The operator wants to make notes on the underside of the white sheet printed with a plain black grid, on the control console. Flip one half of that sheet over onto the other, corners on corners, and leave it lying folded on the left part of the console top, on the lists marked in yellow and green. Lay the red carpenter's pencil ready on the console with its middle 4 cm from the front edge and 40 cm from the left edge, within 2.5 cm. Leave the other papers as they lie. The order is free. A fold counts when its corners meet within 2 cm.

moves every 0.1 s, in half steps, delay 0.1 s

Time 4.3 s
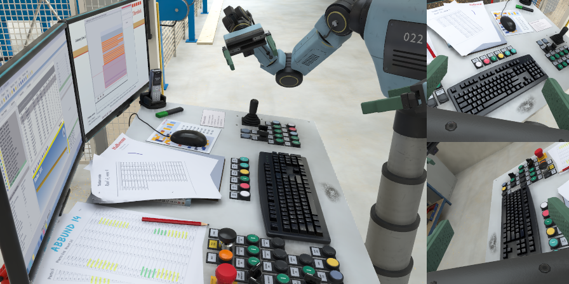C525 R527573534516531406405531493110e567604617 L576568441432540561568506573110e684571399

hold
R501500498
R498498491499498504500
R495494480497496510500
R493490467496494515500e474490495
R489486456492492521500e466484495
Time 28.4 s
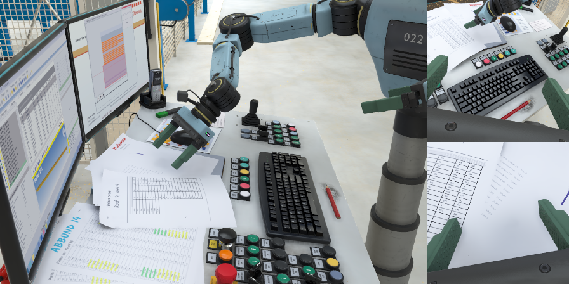C525 R470625494431565469443477579090e517563581 L576568441432540561568506573110e684572399

R568492459547470511488
R570490457547470511500
R568490457547470511488
R568490457545468510500
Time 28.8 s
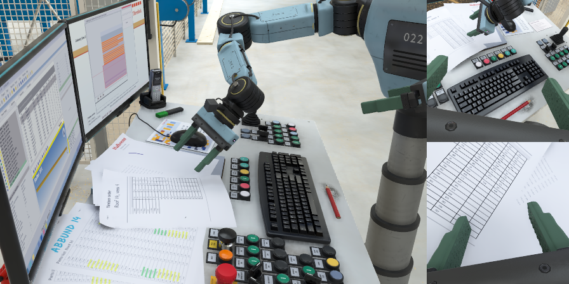C525 R486623484432570478430446547060e515560565 L576568441432540561568506573110e684571399

R568490459545468510488
R568490459545470510500
R566494458545472510493e514482411
R558512456539476509500e520492412
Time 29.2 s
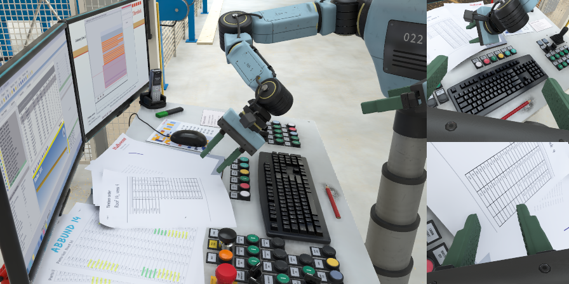C525 R501621475431571485428431509037e517557548 L576568441432540561568506573110e684571399

R545530458529480508500e524508422
R529550464517488505500
R514558473
R506556479501498498500
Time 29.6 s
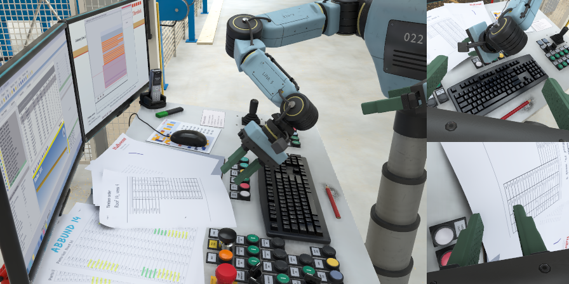C525 R509626467429569490432428487036e521559536 L576568441432540561568506573110e684572399

R502544484
R501524490500500500500
hold
hold
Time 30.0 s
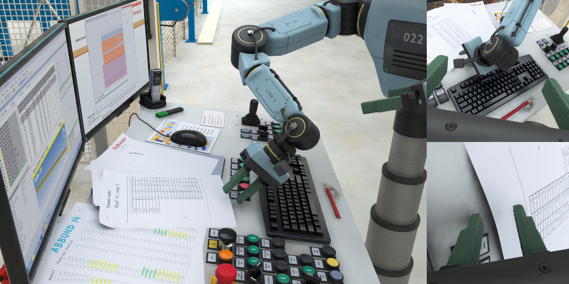C525 R510636464429570490432428486036e523564532 L576568441432540561568506573110e684571399

hold
hold
hold
R496500501
R492502500
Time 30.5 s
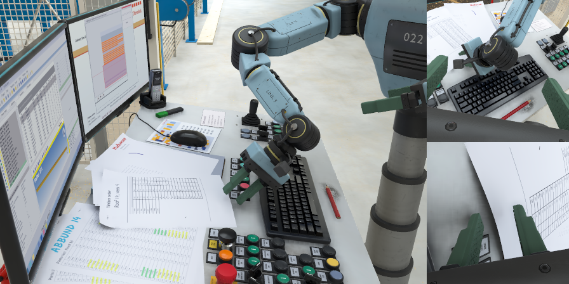C525 R510636464429570490432428486036e524564532 L576568441432540561568506573110e684571399

R491502502
R494504500
R494508500
R498510499
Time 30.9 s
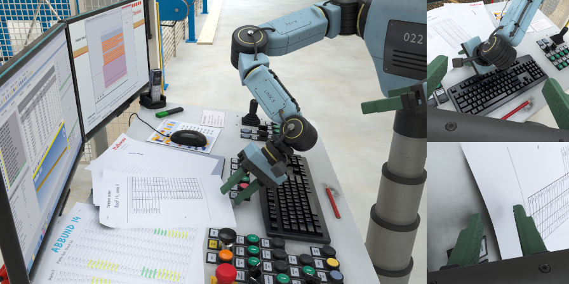C525 R508636464429570490432428486036e523564532 L576568441432540561568506573110e684571399

R500512500
R498512499
R500500500
hold
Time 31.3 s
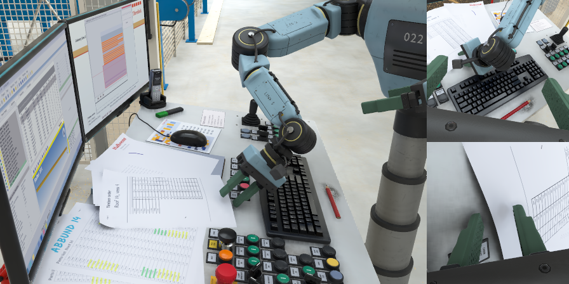C525 R508638464429569490432428486035e524565532 L576568441432540561568506573110e684571399

hold
hold
hold
hold
R492498498
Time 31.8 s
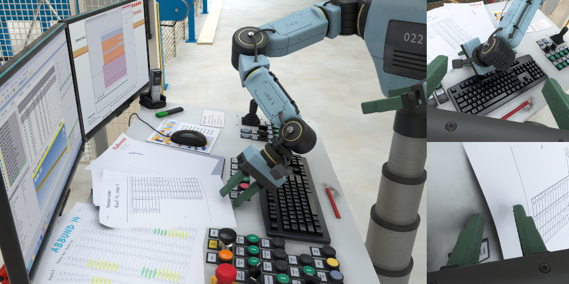C525 R508638464429570490432428486036e524565532 L576568441432540561568506573110e684571399

R484496498
R476496496
R476496496
R480496497
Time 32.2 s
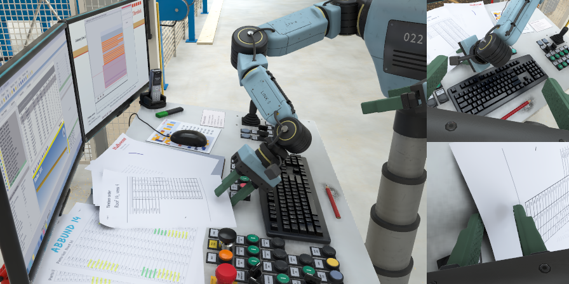C525 R504637463429570490432428486036e523565532 L576568441432540561568506573110e684571399

R484498498500500500464
hold
hold
hold
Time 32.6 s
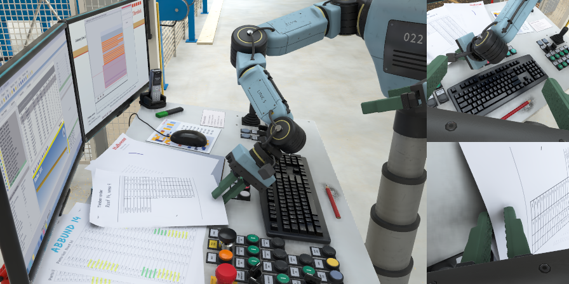C525 R501637463429570490432428486009e523564533 L576568441432540561568506573110e684571399

hold
hold
hold
hold
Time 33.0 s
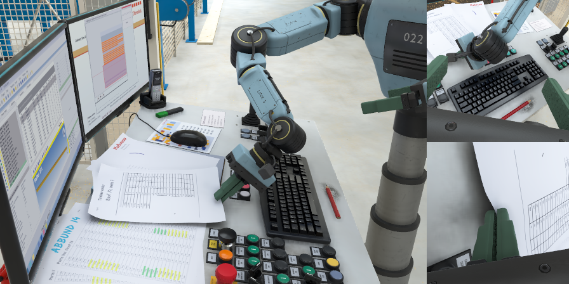C525 R502637463429570490432428486001e523564533 L576568441432540561568506573110e684571399

hold
hold
hold
hold
R500478500
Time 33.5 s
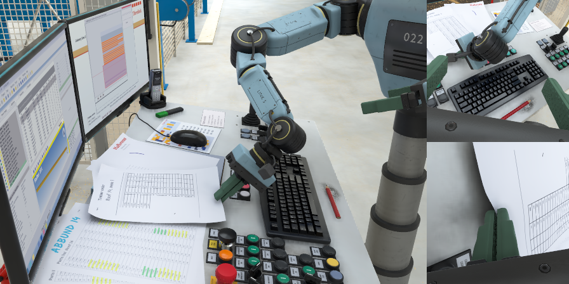C525 R502637463429570490432428486001e523564533 L576568441432540561568506573110e684571399

R502452501501500498500
R504426499499500496500
R504408501499500496500
R504396499501500496500
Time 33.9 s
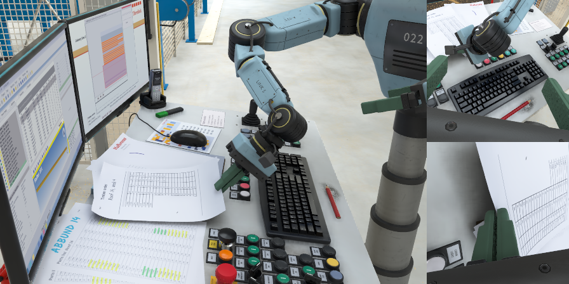C525 R502625463430571490430430486001e520556536 L576568441432540561568506573110e684571399

R504394499502500494500
R505394497
R505392497
R508392494
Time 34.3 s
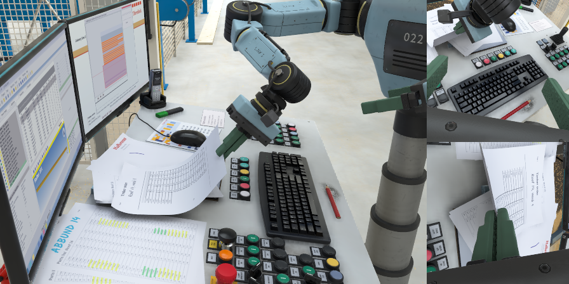C525 R503602463432573490428432486001e519544538 L576568441432540561568506573110e684571399

R507392491
R507394490496506499500e512434495
R507398490488514497500e517428492
R506410487476528496500e518444488
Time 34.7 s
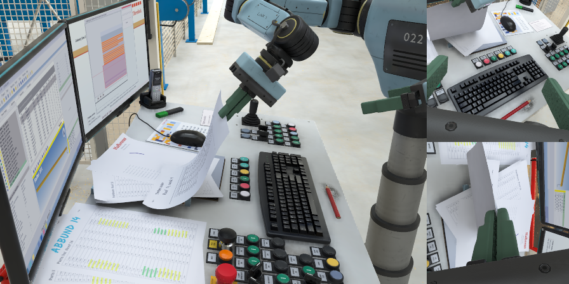C525 R504582461433573490428432488001e520534538 L576568441432540561568506573110e684571399

R505426483464542494500e516470481
R503448482458550493500
R503462482458552493500
R503468482458552493500
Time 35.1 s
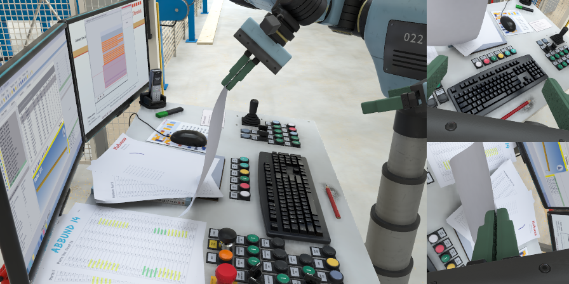C525 R505565458433574492427436524001e524526535 L576568441432540561568506573110e684571399

R502468484457552492500
R502470484457552492500
R502470484457552492500
R503470482458550493500
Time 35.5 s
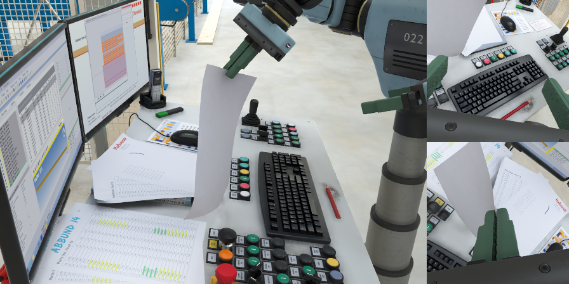C525 R506558454435576494445458572001e527526529 L576568441432540561568506573110e684571399

R503470482458552495500
R500472484456552494500
R495476482455550496500
R488482482455552498500
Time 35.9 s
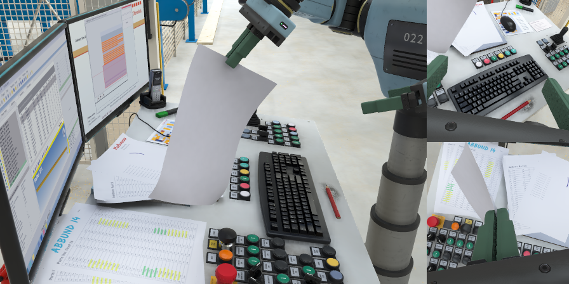C525 R506551450436577494477488596001e529526524 L576568441432540561568506573110e684571399

R486488482456552500500
R483492479456550500500
R477496479456550502500
R474498480455552504500
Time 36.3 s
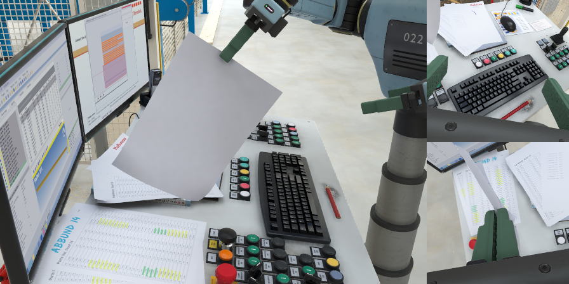C525 R503549446434575494514520597001e531528520 L576568441432540561568506573110e684571399

R472498480455552504500e514504481
R475500478455550504500
R474500480455550504500
R474502480455550504500
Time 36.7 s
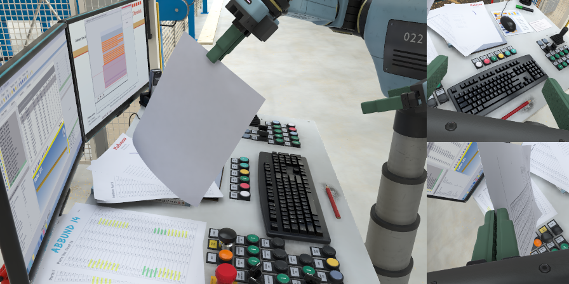C525 R497549441430571496546550573001e535529515 L576568441432540561568506573110e684571399

R474500480455552504500
R474500480455552504500
R476500481457550505500
R478500483459546505500
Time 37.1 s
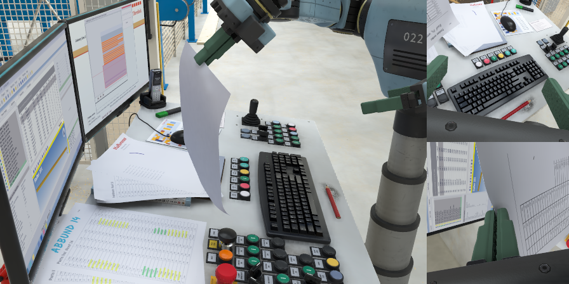C525 R492549437427568500565569531001e541531507 L576568441432540561568506573110e684571399

R481500486465540505500
R486500490477528502500
R492500492485516502500
R497500497491508502500
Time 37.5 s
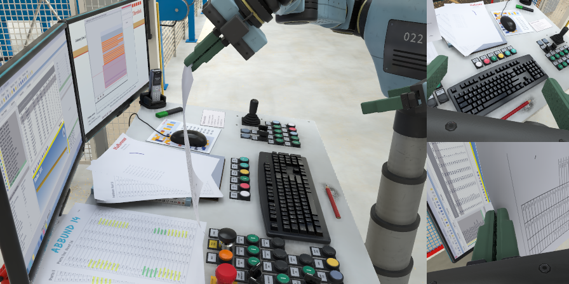C525 R488549434426567505567574498001e549531501 L576568441432540561568506573110e684571399

R498500499
hold
hold
hold
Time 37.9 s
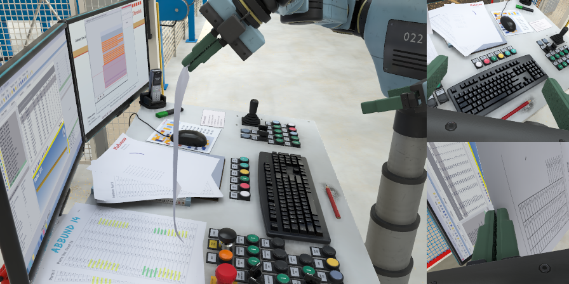C525 R488549434426567505566575495001e549531501 L576568441432540561568506573110e684571399

hold
hold
hold
hold
